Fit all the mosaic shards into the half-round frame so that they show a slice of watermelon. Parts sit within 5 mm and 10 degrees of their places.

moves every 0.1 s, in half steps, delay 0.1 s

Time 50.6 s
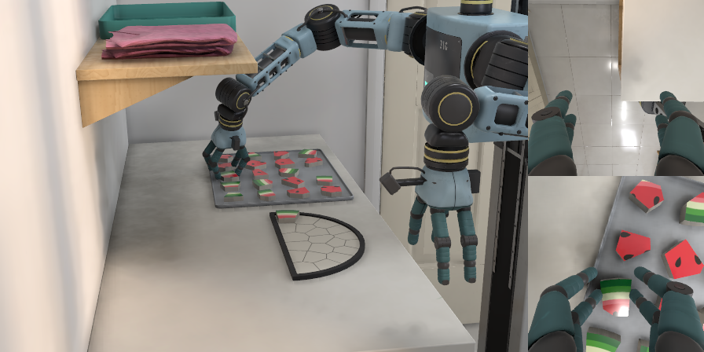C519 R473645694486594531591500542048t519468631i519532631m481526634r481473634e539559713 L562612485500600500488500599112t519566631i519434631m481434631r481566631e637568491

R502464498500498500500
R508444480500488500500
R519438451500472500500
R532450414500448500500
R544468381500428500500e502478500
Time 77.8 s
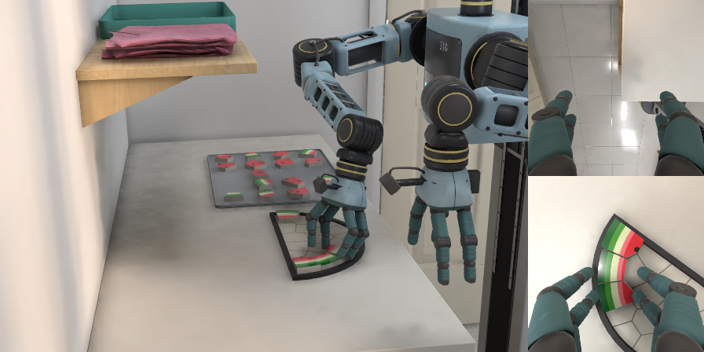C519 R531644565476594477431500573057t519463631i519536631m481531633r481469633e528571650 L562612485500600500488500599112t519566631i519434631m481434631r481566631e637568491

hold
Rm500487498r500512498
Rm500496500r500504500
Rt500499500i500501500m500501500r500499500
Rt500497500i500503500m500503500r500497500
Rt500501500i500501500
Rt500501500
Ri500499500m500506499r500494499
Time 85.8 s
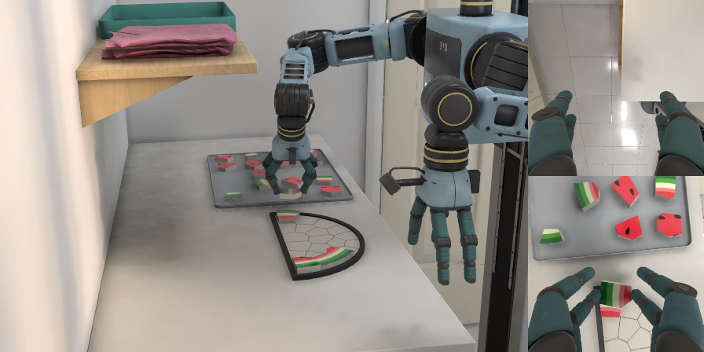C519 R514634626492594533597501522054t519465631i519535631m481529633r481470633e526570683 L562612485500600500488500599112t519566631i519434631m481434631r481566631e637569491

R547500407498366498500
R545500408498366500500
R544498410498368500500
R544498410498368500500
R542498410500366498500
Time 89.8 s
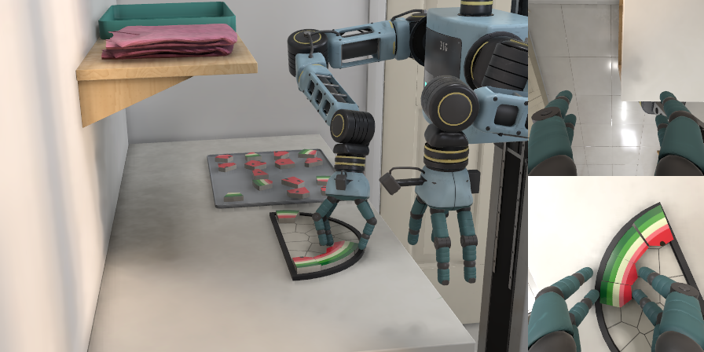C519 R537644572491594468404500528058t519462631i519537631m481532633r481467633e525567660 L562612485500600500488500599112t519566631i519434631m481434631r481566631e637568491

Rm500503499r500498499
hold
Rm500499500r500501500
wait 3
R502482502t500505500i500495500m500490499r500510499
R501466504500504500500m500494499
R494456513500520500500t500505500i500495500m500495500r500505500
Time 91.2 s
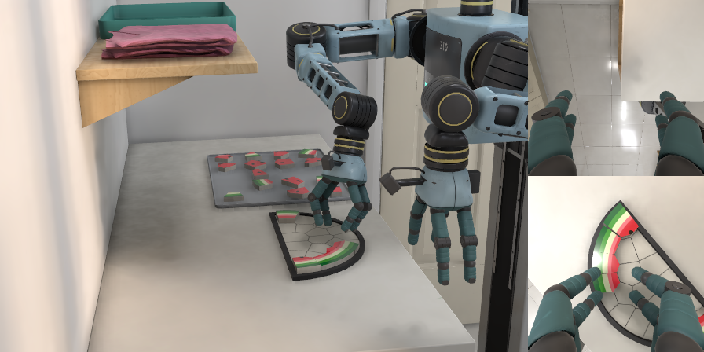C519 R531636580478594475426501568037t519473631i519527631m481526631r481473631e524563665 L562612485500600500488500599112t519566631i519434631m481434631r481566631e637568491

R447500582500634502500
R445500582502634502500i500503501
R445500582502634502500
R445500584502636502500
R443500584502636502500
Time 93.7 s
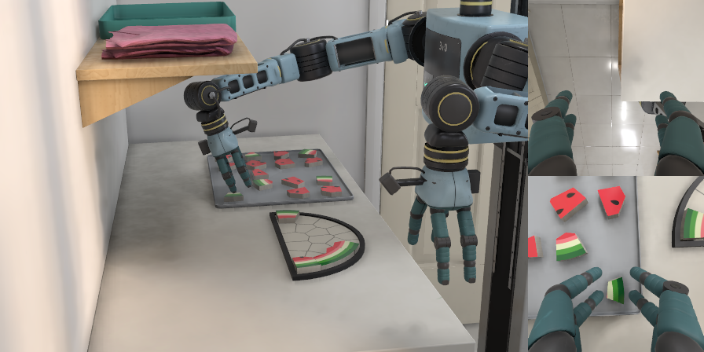C519 R483639651534594503509500400036t519474631i519526631m481526631r481474631e529576690 L562612485500600500488500599112t519566631i519434631m481434631r481566631e637569491

hold
R503512504
R503522504500498502500
R503528504
R502526502
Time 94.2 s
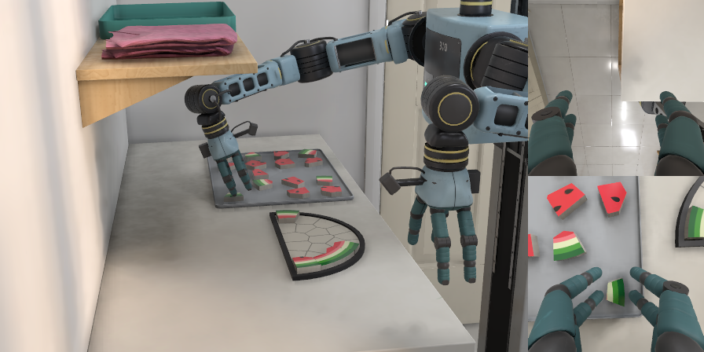C519 R483642652534594503510500400036t519474631i519526631m481526631r481474631e529577690 L562612485500600500488500599112t519566631i519434631m481434631r481566631e637569491

R502518502
R502510502
R500504502500500500500
hold
hold
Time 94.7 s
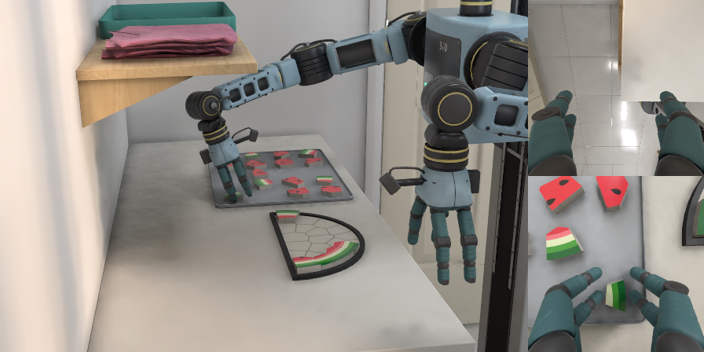C519 R483645652534594503510500400036t519474631i519526631m481526631r481474631e529578689 L562612485500600500488500599112t519566631i519434631m481434631r481566631e637569491

hold
Rm500492500r500507500
Rm500491502r500509502
Rm500491501r500509501
Rm500491501r500510501
Rm500490500r500511500
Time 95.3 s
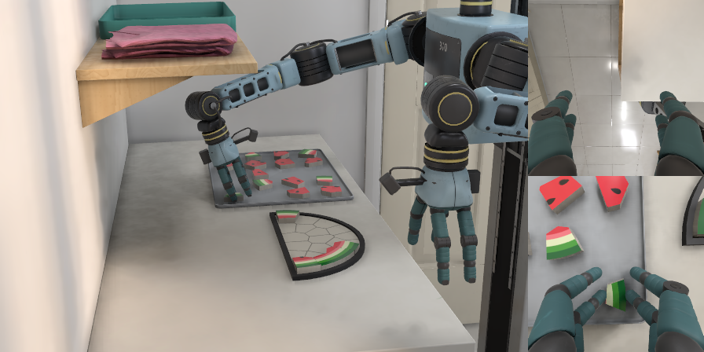C519 R483645652534594503510500400036t519474631i519526631m481521633r481479633e529578689 L562612485500600500488500599112t519566631i519434631m481434631r481566631e637569491

Rm500489500r500512499
Rm500487498r500513498
hold
hold
R502484502m500488497
R504464499500498500500
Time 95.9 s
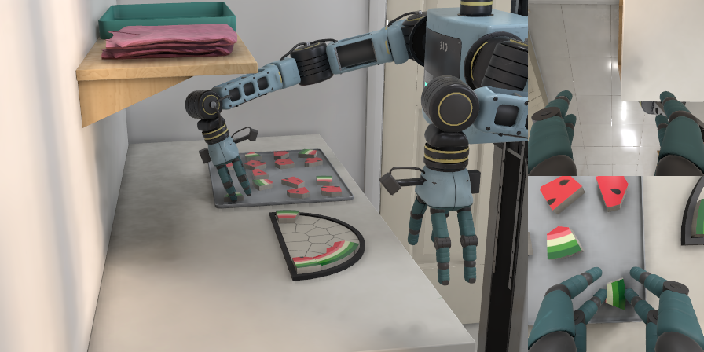C519 R483645651533594503510500400036t519474631i519526631m481520635r481480635e529578689 L562612485500600500488500599112t519566631i519434631m481434631r481566631e637568491

R516448487500490500500
R532442467500480500500
R560454440500464500500
R579468415500450500500
R595484400500440498500
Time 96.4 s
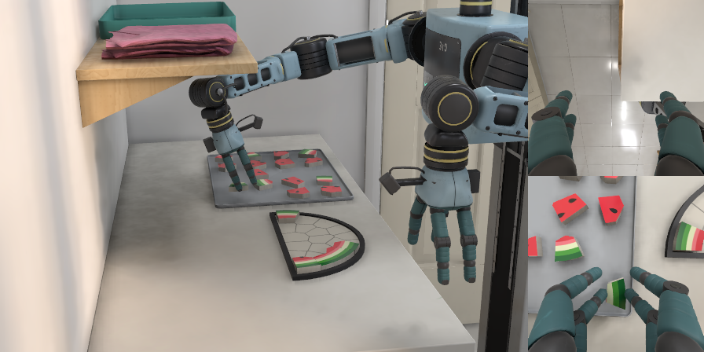C519 R487636647532594507520500402036t519474631i519526631m481520635r481480635e529574691 L562612485500600500488500599112t519566631i519434631m481434631r481566631e637569491

R600494395500436498500
R601498393500436498500
R601500393500436498500
R601498393500436498500e484486419
R601498393500434498500e487480411
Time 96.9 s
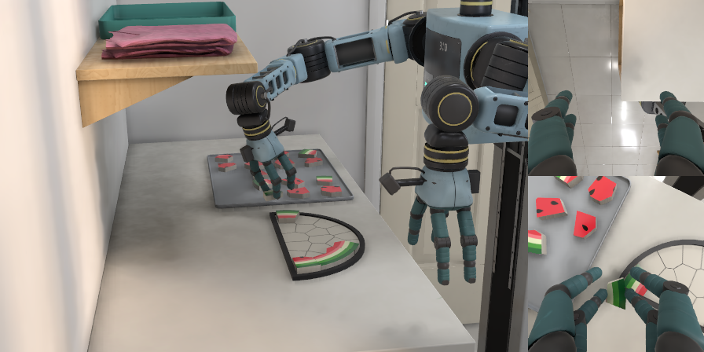C519 R507634625526594521560501420036t519474631i519526631m481520635r481480635e527575682 L562612485500600500488500599112t519566631i519434631m481434631r481566631e637569491

R602498395500434498500
R602500395498436498500e500486394
R602500395498436500500e507478389
R601500399498438500500
R589506411498446500500
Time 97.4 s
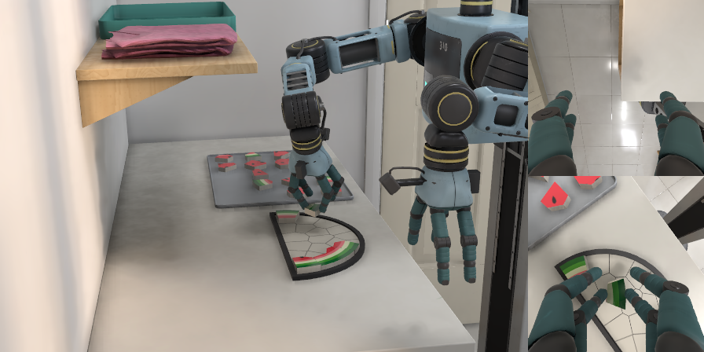C519 R528634603514594531590501457036t519474631i519526631m481520635r481480635e525571661 L562612485500600500488500599112t519566631i519434631m481434631r481566631e637568491

R572512429500456498500
R550520452498470498500
R531526472498480500500
R516526487
R507520497
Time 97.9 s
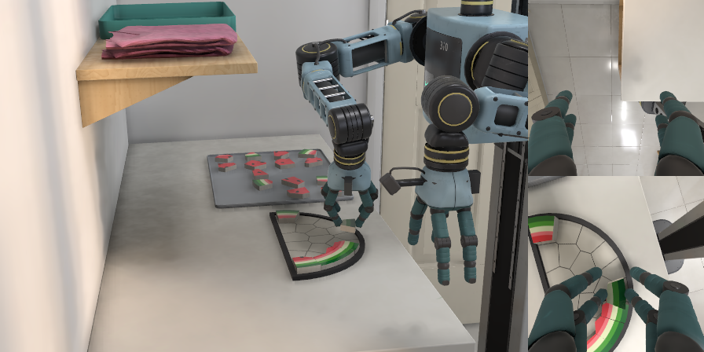C519 R542638588504594534599501487036t519474631i519526631m481520635r481480635e530572644 L562612485500600500488500599112t519566631i519434631m481434631r481566631e637568491

R502512502
hold
R500502502
hold
hold
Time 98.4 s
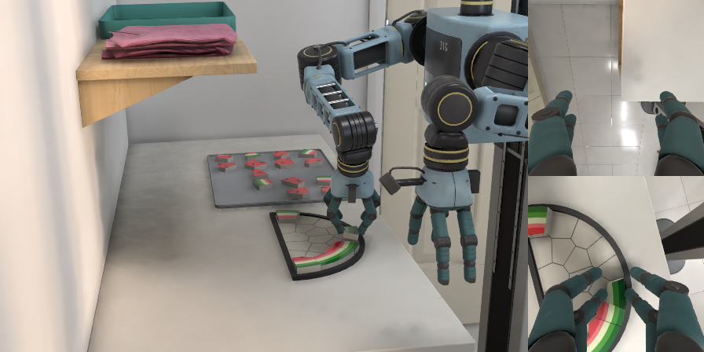C519 R542640587503594534599501488036t519474631i519526631m481520635r481480635e530573643 L562612485500600500488500599112t519566631i519434631m481434631r481566631e637568491

R502500502
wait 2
R502502502
R502504502
R502510502
R502514502
R502514502500502500500
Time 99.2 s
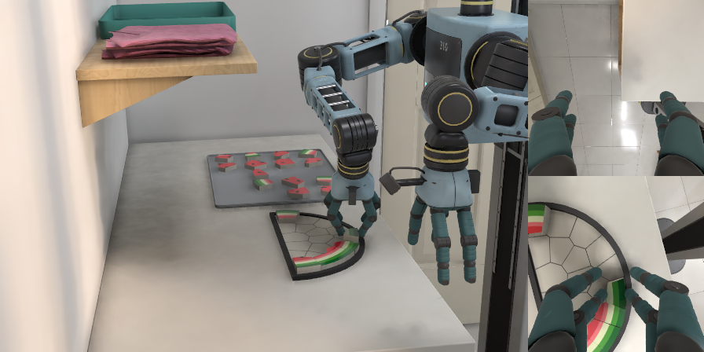C519 R542641587503594534599501488036t519474631i519526631m481520635r481480635e530573643 L562612485500600500488500599112t519566631i519434631m481434631r481566631e637568491

R504512499
R504506499500502500500
R504504499
hold
hold
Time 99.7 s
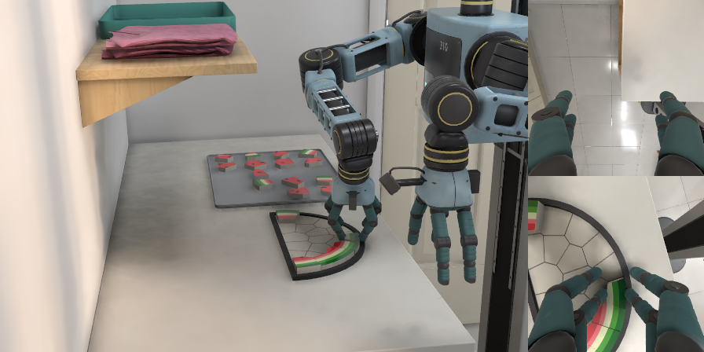C519 R543643587504594534599501487036t519474631i519526631m481520635r481480635e531575643 L562612485500600500488500599112t519566631i519434631m481434631r481566631e637568491

hold
Rm500493498r500508498
Rm500499500r500501500
Rt500498500i500502500m500502500r500498500
Rt500496500i500504500m500504499r500496499
Rt500496500i500505500m500505499r500496499
Rt500499500i500501500
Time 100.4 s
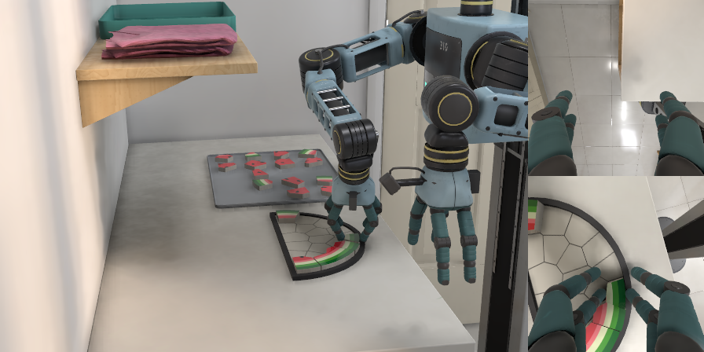C519 R543644587504594534599501487040t519472631i519528631m481522635r481477635e531575643 L562612485500600500488500599112t519566631i519434631m481434631r481566631e637568491

Rt500503500i500497500m500509498r500492498
Rm500505497r500495497
Rm500502497r500498497
Rm500498498r500501498
R502490502t500494500i500505500m500504499r500496499
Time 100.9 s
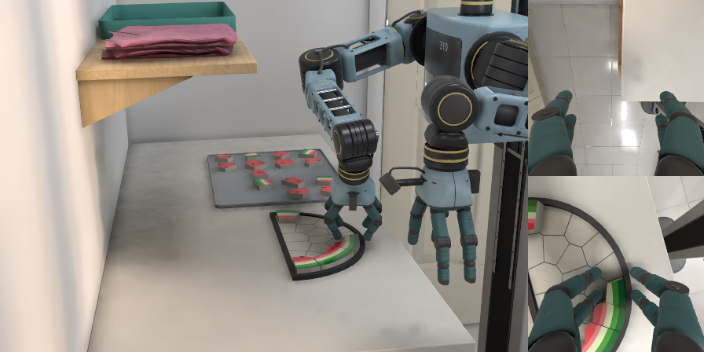C519 R543644587504594534599501487036t519474631i519526631m481528631r481472632e531575642 L562612485500600500488500599112t519566631i519434631m481434631r481566631e637568491

R502474502t500494500m500504500r500496499
R496462513
R484458534500502500500
R468464567500504500500
R453476603500506500500
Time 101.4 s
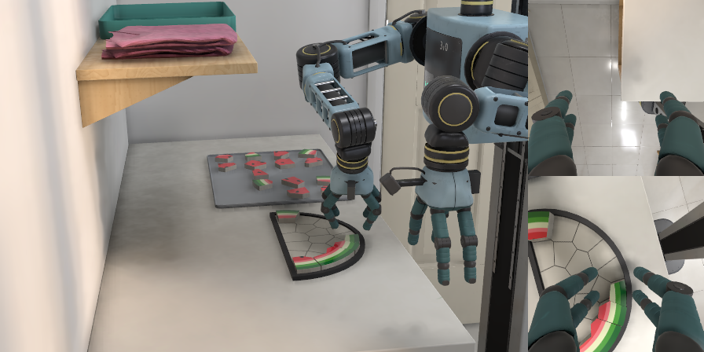C519 R541638590504594533599501486047t519468631i519531631m481532631r481468631e529572645 L562612485500600500488500599112t519566631i519434631m481434631r481566631e637568491

R441486628500506500500
R434494641502508500500
R432498646502508500500
R433500647502508498500
R431500648502506500500
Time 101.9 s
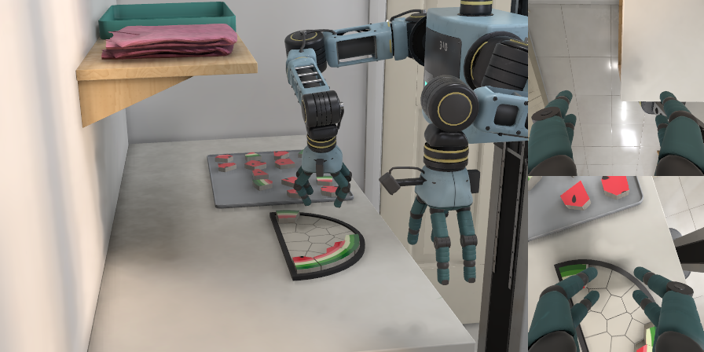C519 R528636616506594533598501481047t519468631i519531631m481532631r481468631e524568670 L562612485500600500488500599112t519566631i519434631m481434631r481566631e637568491

R431500648502506500500
R431500648502506500500
R433500647502508500500
R433500647502508500500
R431500648502508500500
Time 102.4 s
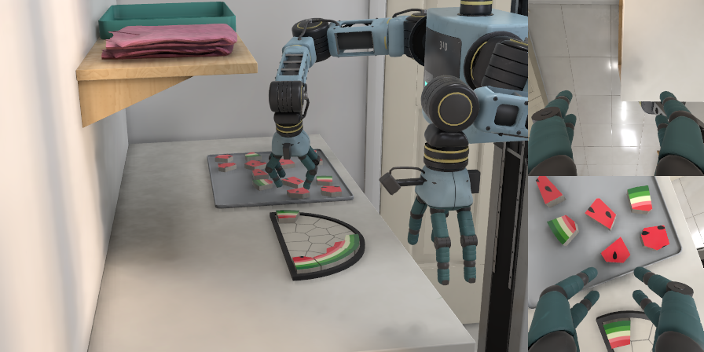C519 R514636646508594532597500476047t519468631i519531631m481532631r481468631e530565697 L562612485500600500488500599112t519566631i519434631m481434631r481566631e637568491

R431500648502506500500
R431500650502506502500
R431500650502506502500
R431500650502508502500
R431500650502508500500
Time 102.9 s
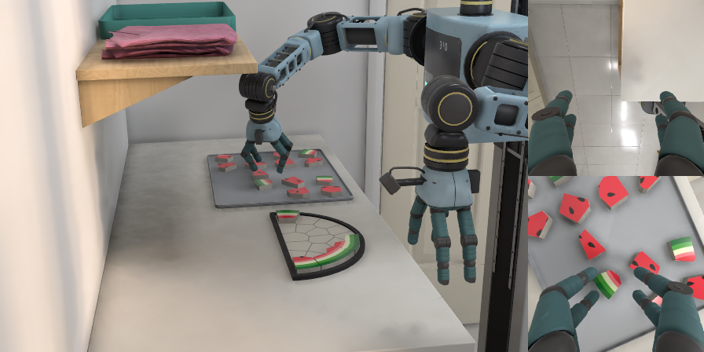C519 R498635679510594532596500471047t519468631i519531631m481532631r481468631e542563716 L562612485500600500488500599112t519566631i519434631m481434631r481566631e637568491

R431500650502508502500
R431500648502506502500e513494514
R431500648502506502500
R431500648502506502500
R431498648502506502500
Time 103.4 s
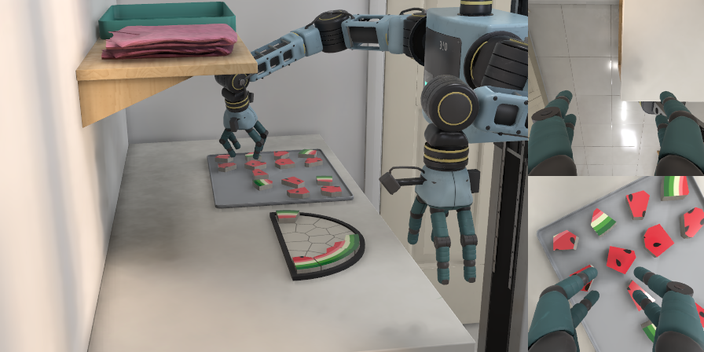C519 R485636707512594532594499466047t519468631i519531631m481532631r481468631e545562719 L562612485500600500488500599112t519566631i519434631m481434631r481566631e637568491

R435502637502506502500
R446504619502506502500
R460510587
R475516558
R486520533
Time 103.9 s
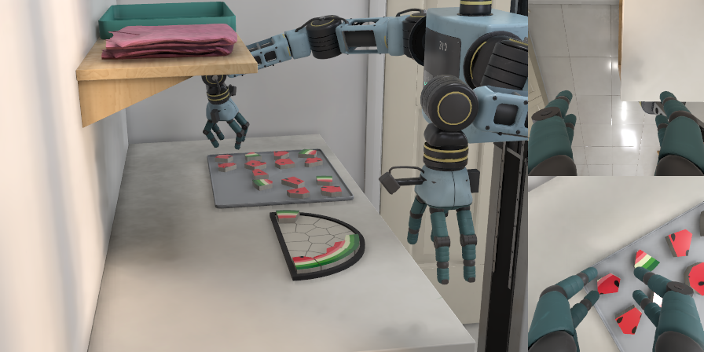C519 R473637731514594531592499462047t519468631i519531631m481532631r481468631e540565714 L562612486500600500488500599112t519566631i519434631m481434631r481566631e637568491

R495520517
R499514506
hold
hold
hold
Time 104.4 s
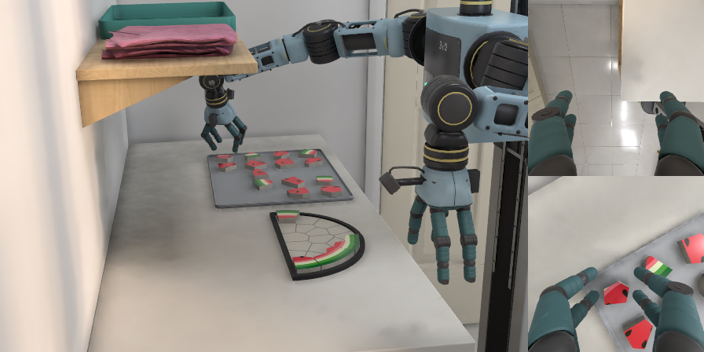C519 R471640734513594532593500462047t519468631i519531631m481532631r481468631e538567710 L562612485500600500488500599112t519566631i519434631m481434631r481566631e637568491

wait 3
R502500500
hold
hold
R502502498
R501506496498502500500
R501512494
R501518496
R501522496
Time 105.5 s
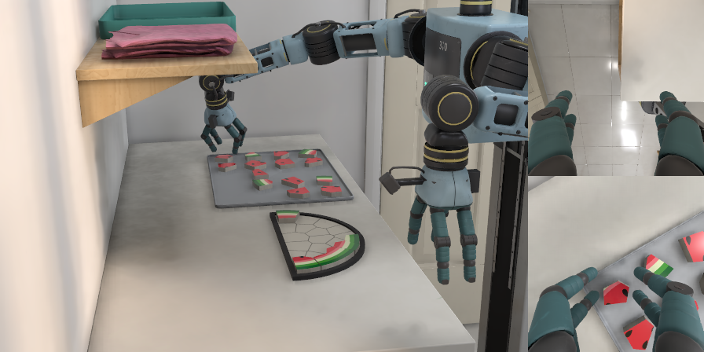C519 R471642733514594531592500461047t519468631i519531631m481532631r481468631e537568710 L562612485500600500488500599112t519566631i519434631m481434631r481566631e637568491

R502520500
R502516500
hold
R500504500
hold
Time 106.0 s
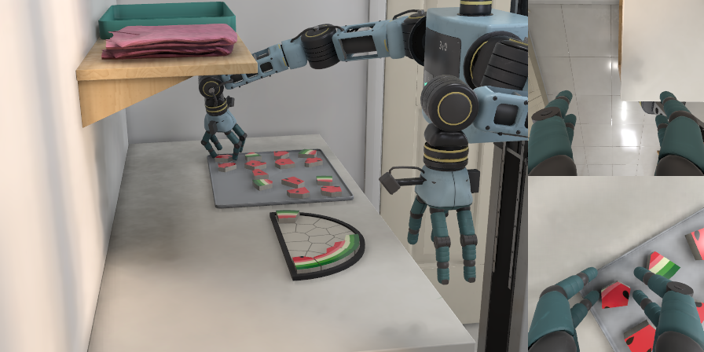C519 R471645733514594531592499461047t519468631i519531631m481532631r481468631e537570708 L562612485500600500488500599112t519566631i519434631m481434631r481566631e637568491

hold
hold
Rm500492500r500508500
Rm500488500r500512501
Rm500488500
Rm500488500r500512500
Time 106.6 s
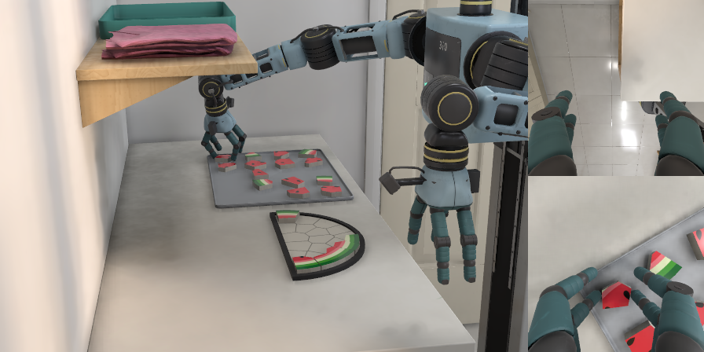C519 R471645733513594531592500461047t519468631i519531631m481527632r481473632e536570708 L562612485500600500488500599112t519566631i519434631m481434631r481566631e637568491

Rm500487499r500513499
Rm500486498r500514498
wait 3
R502484502
R504464497500498500500
R510446478500482500500
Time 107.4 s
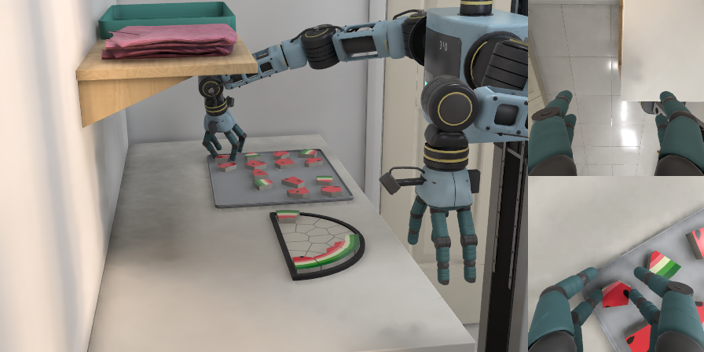C519 R471644733513594531592500461047t519468631i519531631m481526633r481474633e537569709 L562612485500600500488500599112t519566631i519434631m481434631r481566631e637568491

R525442452500462500500
R542452414500430500500
R561468382500402498500
R569484362500384498500
R573494353498378498500e560484549
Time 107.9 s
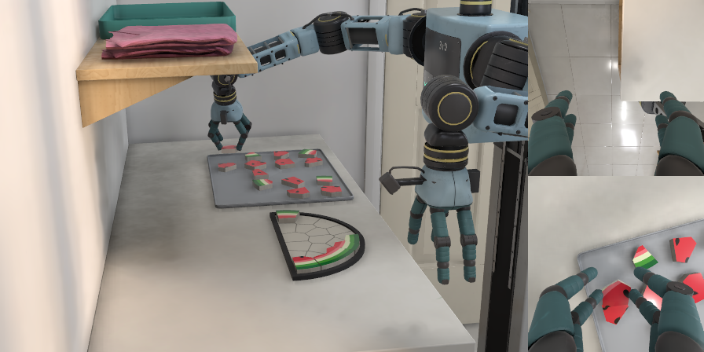C519 R477635718499594535600500503047t519468631i519531631m481526634r481474633e549562723 L562612486500600500488500599112t519566631i519434631m481434631r481566631e637568491

R573498353498376498500
R575500353497374496500
R573500353497374496500
R571500354498374498500
R570500356498374498500
